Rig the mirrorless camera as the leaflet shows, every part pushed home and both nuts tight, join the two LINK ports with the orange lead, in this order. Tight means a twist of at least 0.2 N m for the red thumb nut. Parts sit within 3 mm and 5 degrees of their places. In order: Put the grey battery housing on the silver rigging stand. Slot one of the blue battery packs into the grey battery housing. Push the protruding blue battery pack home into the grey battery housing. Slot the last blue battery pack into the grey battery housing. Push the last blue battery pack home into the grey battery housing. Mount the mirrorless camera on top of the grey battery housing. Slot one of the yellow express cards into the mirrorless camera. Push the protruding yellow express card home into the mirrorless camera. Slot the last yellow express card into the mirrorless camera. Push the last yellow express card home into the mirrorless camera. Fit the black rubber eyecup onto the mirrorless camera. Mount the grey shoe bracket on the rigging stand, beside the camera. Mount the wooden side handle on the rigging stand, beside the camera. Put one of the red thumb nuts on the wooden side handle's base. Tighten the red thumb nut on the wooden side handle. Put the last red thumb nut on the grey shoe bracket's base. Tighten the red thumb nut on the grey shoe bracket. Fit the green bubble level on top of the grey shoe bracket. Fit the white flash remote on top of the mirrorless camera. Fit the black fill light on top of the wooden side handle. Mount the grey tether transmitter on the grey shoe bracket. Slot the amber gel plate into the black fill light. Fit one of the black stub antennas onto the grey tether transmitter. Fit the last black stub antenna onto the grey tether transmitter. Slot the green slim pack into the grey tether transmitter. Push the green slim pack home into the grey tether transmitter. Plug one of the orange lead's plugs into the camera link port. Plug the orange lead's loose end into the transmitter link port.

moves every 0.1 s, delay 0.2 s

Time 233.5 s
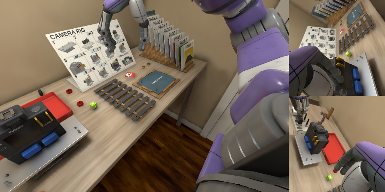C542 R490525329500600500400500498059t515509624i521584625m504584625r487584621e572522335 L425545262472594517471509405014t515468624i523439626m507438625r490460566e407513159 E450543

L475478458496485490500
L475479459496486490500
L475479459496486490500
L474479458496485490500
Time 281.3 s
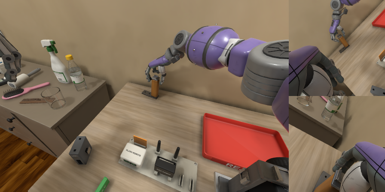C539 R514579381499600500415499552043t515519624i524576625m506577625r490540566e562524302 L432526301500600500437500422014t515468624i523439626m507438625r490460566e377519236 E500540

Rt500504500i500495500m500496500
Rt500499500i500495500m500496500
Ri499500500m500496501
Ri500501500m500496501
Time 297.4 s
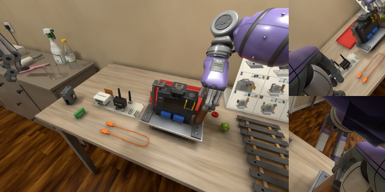C539 R553564326498600500463499407043t515517625i524575625m506576626r490541560e595518289 L432526301500600500437500422014t515468624i523439626m507438625r490460566e377519236 E500540

R500487500r500500504
R500475500
R500468500
R500470500e495482500
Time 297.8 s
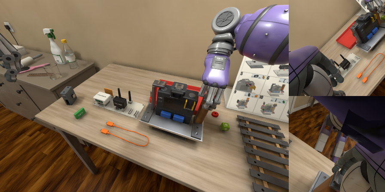C539 R553559326498600500463499407042t515518625i524575625m506575626r490541565e594517289 L432526301500600500437500422014t515468624i523439626m507438625r490460566e377519236 E500540

R500481500e496485500
hold
R500500500
hold
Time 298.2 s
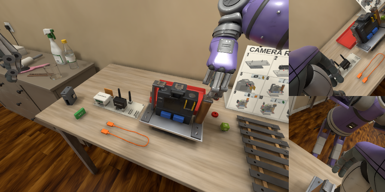C539 R553551326498600500463499407042t515518625i524575625m506575626r490541566e593512289 L432527301500600500437500422014t515468624i523439626m507438625r490460566e377519236 E500540

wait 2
Rt500499500i499502500m500499499
Rt500493501i498509502m499490495
Rt500482501i495520501m498477480
Rt500475499i493524499m499471461
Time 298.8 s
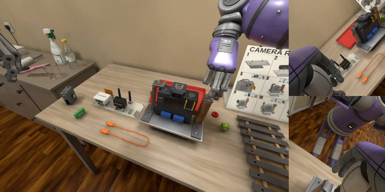C539 R553551326498600500463499407043t515518625i524576625m506575625r490541566e593512289 L432526301500600500437500422014t515468624i523439626m507438625r490460566e377519236 E500540

Rt500477498i494520497m501480456
Ri496511497m501492472
Rm501499489
Rm500500496
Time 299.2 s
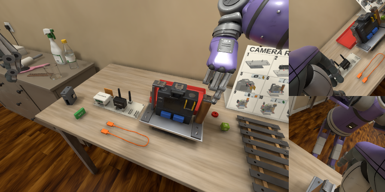C539 R553551326498600500463499407068t515491624i517603625m506544581r490541566e593512289 L432526301500600500437500422014t515468624i523439626m507438625r490460566e377519236 E500540

Rt500499500
R502500501500503500500t500509501i499495501
R506499503500510500500t500515501i499489501
R510498505500517500500t500513501i500488501
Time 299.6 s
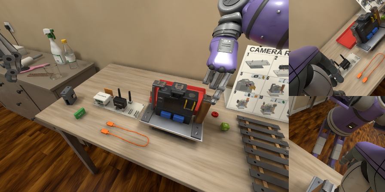C539 R553551326498600500462499408070t515489623i515604624m506544574r490541566e593512288 L432526301500600500437500422014t515468624i523439626m507438625r490460566e377519236 E500540

R514498507500524501500t500509501i500491500
R516498509501529501500t500503499i500490500e518500486
R517498510501530501500t500502498i500489500e519499483
R516498509501529500500t500507499i500490500e518501484
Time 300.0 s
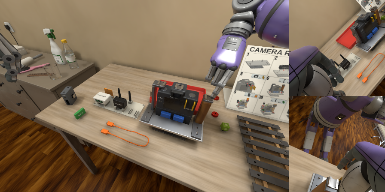C539 R558550329498600500435499424048t515504625i515590626m506544574r490541566e599512284 L432526301500600500437500422014t515468624i523439626m507438625r490460566e377519236 E500540

R515501509500529501500t500510500i500490500e518502482
R515504509500530501500t500511500i500495500
R514506508501529501500t500499500i500499500
R513508507501529501500t501506499i501491498m500500499r500500499
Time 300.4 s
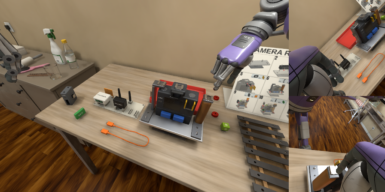C539 R564550333498600502409499458033t515513625i515577626m506544574r490541566e606513278 L432526301500600500437500422014t515468624i523439626m507438625r490460566e377519236 E500540

R513511507500530501500t500500499i500498500m501500500r500500501
R513514507500529501500t500504500
R512517507501530501500t500504500i500498500m500500501r500500501e517506476
R511519507501530501500t501515498i502486497m500500498r500500497e515504477
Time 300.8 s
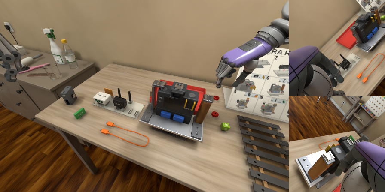C539 R570555336498600503400498499029t515515624i515574625m507544574r490541566e614516269 L432526301500600500437500422014t515468624i523439626m507438625r490460566e377519236 E500540

R511520507501530502500t500501500i500499500m499500500r500499500
R511522506500529502500t499498501i499506501m500500501
R511523506500529502500t499494501r500500501
R510524505500529501500
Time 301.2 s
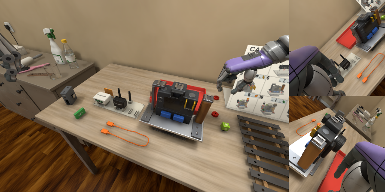C539 R574563339497600504409496541022t515521624i516571625m506544574r490540566e620519260 L432526301500600500437500422014t515468624i523439626m507438625r490460566e377519236 E500540

R510524505501529501500i500501500
R510525506501530501500
R510525506501530502500
R509524506500530502500e501501494
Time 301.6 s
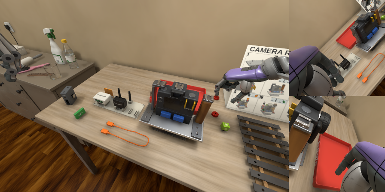C539 R579573342498600506434495575026t515519624i515575626m506544575r490540566e623522254 L432526301500600500437500422014t515468624i523439626m507438625r490460566e377519236 E500540

R510524506500530502500e501500498
R509525506501528501500
R508531505500524501500
R505529504500517501500
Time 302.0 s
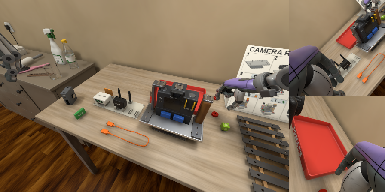C539 R583584344498600507470493595026t515518624i515575626m506544575r490540566e624523253 L432526301500600500437500422014t515468624i523439626m507438625r490460566e377519236 E500540

R503523502500509500500
R501512500
hold
R500501500
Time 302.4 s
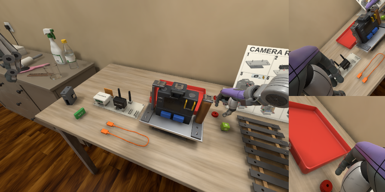C539 R584593345499600507485493599026t515518624i515575626m506544575r490540566e623525255 L432526301500600500437500422014t515468624i523439626m507438625r490460566e377519236 E500540

hold
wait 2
R500503503
R499507506
R499511507
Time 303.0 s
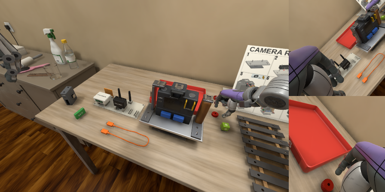C539 R584594346499600507485493599026t515518624i515575626m506544575r490540566e623526255 L432526301500600500437500422014t515468624i523439626m507438625r490460566e377519236 E500540

R499513507
R500513504
R500512501
R500510500
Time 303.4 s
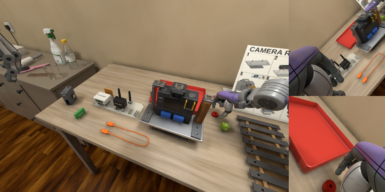C539 R583599348499600507485493599026t515518624i515575626m506544575r490540566e621527259 L432526301500600500437500422014t515468624i523439626m507438625r490460566e377519236 E500540

R500507500
hold
hold
R500500500
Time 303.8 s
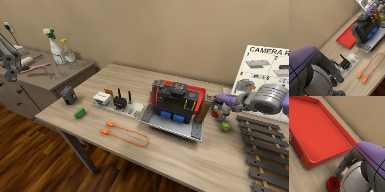C539 R583602348499600507485493599026t515518624i515575626m506544575r490540566e621528259 L432526301500600500437500422014t515468624i523439626m507438625r490460566e377519236 E500540

hold
Rt500503500i500497500
Rt500505500i500494500
hold
Rt500504500i500494500
Rt500504500i500494500
Ri500494500
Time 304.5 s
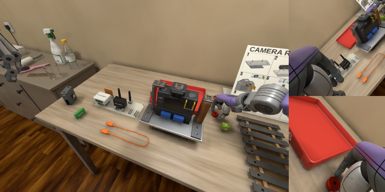C539 R583602348499600507485493599018t515523624i515569626m506544575r490540566e621528259 L432526301500600500437500422014t515468624i523439626m507438625r490460566e377519236 E500540

Rt500504500i500494500
Rt500499500i500498499
Rt501507499i501492498m500500499
Rt501514496i502486495m500500497r500500497
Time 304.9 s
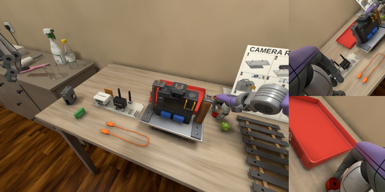C539 R583602348499600507485493599014t515525625i515565626m506544575r490540566e621528259 L432526301500600500437500422014t515468624i523439626m507438625r490460566e377519236 E500540

Rt502520494i503482494
Rm500500497r500500497
Rt502519495i503482494m500500497r500500497
Rm500500497
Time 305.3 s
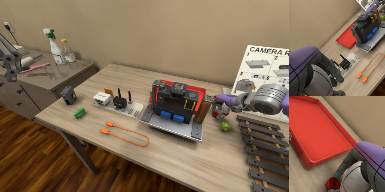C539 R584602348499600507485493599012t515527624i516563625m506544572r490540563e621528259 L432526301500600500437500422014t515468624i523439626m507438625r490460566e377519236 E500540

Rm500500497r500500497
R500499500
R500493500m500500497r500501497e501494498
R500484499
R500471499m500500497r500501498
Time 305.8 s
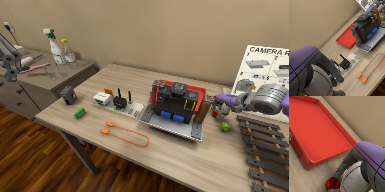C539 R584602348499600507485493599012t515527624i516563625m507544568r490540559e621527259 L432526301500600500437500422014t515468624i523439626m507438625r490460566e377519236 E500540

R500461500
R500451500m500500497r500501499
R500448500
R500456500e501488494
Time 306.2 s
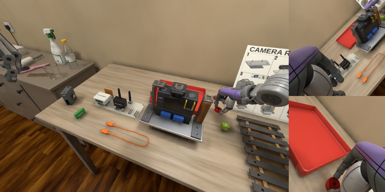C539 R583589348499600507485493599012t515527624i516563625m507544565r490542557e622523256 L432526301500600500437500422014t515468624i523439626m507438625r490460566e377519236 E500540

R500470500e500489497
R500485500
hold
hold
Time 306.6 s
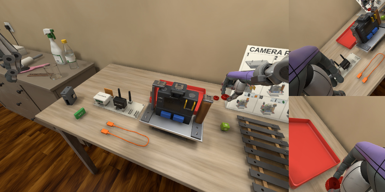C539 R584572348499600507485493599012t515527624i516563625m507544563r490542556e623519254 L432526301500600500437500422014t515468624i523439626m507438625r490460566e377519236 E500540

hold
hold
hold
R499500501
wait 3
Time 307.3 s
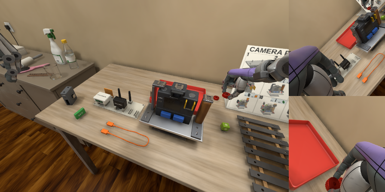C539 R583572348499600507485493599012t515527624i516563625m507544563r490542556e622519255 L432526301500600500437500422014t515468624i523439626m507438625r490460566e377519236 E500540

B499500496
B496499484
B491498468
R501500499 B485497452
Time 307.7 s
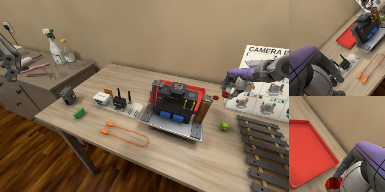C539 R583572348499600507485493599012t515527624i516563625m507544563r490542556e623519254 L432526301500600500437500422014t515468624i523439626m507438625r490460566e377519235 E500540

B481497439
B479496430
B479496429
B479497432
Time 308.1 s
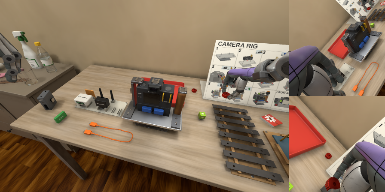C539 R583572348499600507485493599012t515527624i516563625m507544563r490542556e622519255 L432526301500600500437500422014t515468624i523439626m507438625r490460566e377519236 E500540

B481497437
B485497450
Rt503519494i502483494m500501500r500501499 B490498464
B495499483
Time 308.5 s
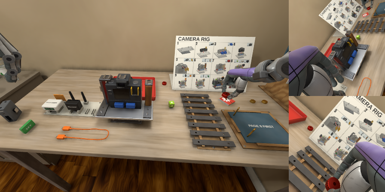C539 R583572348499600507485493599012t515527624i516563625m507544563r490542556e622519255 L432526301500600500437500422014t515468624i523439626m507438625r490460566e377519236 E500540

hold
hold
hold
hold
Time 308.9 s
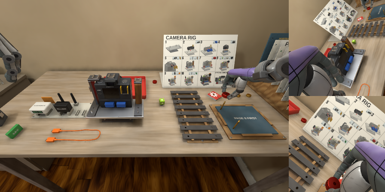C539 R583572348499600507485493599012t516527624i515564625m507545563r490543556e622519255 L432526301500600500437500422014t515468624i523439626m507438625r490460566e377519236 E500540

hold
R488501498
R474502495
R460502492500501500500
R451502490
